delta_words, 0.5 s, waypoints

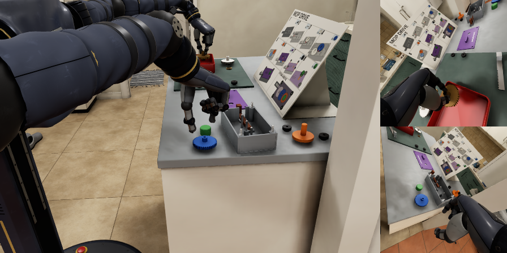R 15 280 578, 0 100 0, 73 0 68, 27, tips 15 17 124, 15 75 125, 6 43 74, -10 41 66, -21 39 59. L 46 304 1325, 0 100 0, -79 0 61, 2, tips 15 -34 124, 16 -56 126, 7 -45 63, -10 -42 56, -22 -42 51. Base. Camera 1286, -2 45 89, 100 4 0

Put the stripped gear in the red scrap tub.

R right 0 close 1t500500500i500500500m500500500l500499499 L left 1 down 26 away 8 tipaway 0 close 2t501488496i502513495m500500500r500500500l500500500 B500500500
